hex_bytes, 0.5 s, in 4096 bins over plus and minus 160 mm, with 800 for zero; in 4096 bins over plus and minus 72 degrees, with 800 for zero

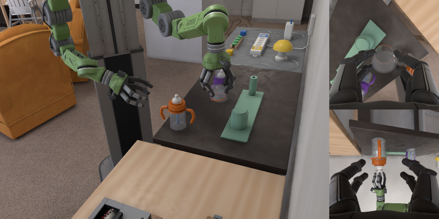R -116 563 1017, 88 45 -15, 17 0 99, 82, tips 19 -49 146, 18 49 146, -18 48 147, -18 -49 146. L 159 511 929, 5 100 -4, -96 3 -26, 38, tips 19 27 146, 18 -27 146, -18 -27 146, -18 27 146. Base. Camera 1516, -4 53 85, 100 7 0

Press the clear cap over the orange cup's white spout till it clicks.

8018017FB80080080057E80080080080080080080080080080080080057BD2B71F7F27C1803CFF800800800800800800800800800800800800800800800
